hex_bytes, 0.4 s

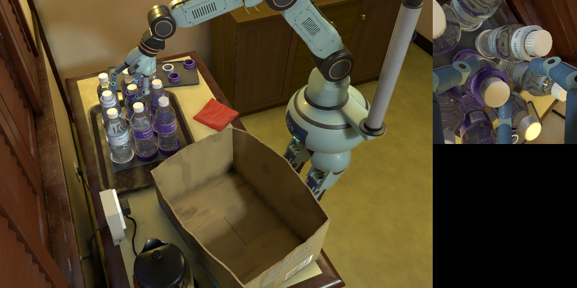R -275 804 992, -49 86 -14, -64 -25 73, 66, tips 0 -42 146, 34 20 146, -36 21 147. Base. Camera 1021, 0 73 69, 100 0 0

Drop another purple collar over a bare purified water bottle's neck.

7E08526397CB80A86C86A800800800800800800800800800800800800
